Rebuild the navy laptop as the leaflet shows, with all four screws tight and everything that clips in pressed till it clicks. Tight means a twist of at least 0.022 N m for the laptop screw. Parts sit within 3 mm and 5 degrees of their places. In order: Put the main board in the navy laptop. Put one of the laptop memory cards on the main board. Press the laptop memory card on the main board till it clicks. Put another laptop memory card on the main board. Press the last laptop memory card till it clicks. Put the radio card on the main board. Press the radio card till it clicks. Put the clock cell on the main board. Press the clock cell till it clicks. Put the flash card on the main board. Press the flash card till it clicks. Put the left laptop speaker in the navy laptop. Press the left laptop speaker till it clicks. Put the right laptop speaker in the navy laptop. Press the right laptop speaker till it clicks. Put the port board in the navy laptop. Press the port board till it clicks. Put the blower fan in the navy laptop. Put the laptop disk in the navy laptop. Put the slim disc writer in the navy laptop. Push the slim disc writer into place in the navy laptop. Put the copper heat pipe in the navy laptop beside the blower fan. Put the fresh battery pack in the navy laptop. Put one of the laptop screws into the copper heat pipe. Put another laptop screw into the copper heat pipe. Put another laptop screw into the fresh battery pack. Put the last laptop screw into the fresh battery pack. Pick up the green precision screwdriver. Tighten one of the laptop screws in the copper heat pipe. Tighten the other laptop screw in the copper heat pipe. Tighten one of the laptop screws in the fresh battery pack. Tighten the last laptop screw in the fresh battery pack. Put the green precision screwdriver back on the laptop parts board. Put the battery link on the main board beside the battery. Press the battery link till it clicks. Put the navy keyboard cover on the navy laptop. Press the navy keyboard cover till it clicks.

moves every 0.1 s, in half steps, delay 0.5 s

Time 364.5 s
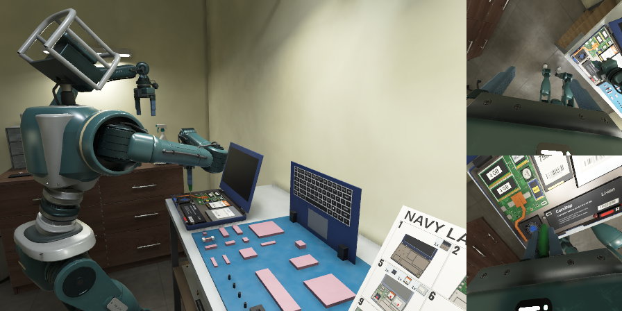C512 R448594544500600500494500400017e480551477 L391520591501600501578500438110e321480566

hold
hold
R502508501
R500496500
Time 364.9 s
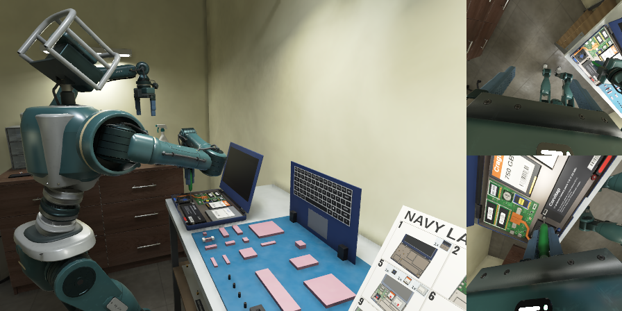C512 R449594544500600500452500412017e480552477 L391520591501600501578500438110e321480566

R496486503
R493478505
R494484503
R497494501
